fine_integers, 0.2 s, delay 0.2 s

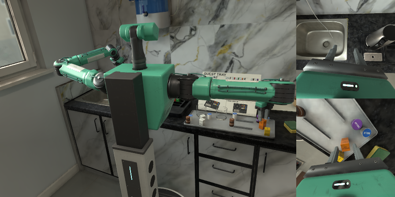R 440 -622 79, 0 0 -100, 77 -64 0, 46. L 581 431 345, 59 -1 -81, -22 -96 -15, 56. Base. Camera -943 -517 804, 83 40 -39, 40 -91 -10
43965,-62161,7940,28413,13315,-16,4615,58116,43066,34524,-28912,3977,-9387,5641,0,0,0

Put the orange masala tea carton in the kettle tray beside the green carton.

43933,-62200,5900,28414,13302,-19,4615,58109,43065,34529,-28911,3978,-9386,5641,-1,-7,-2
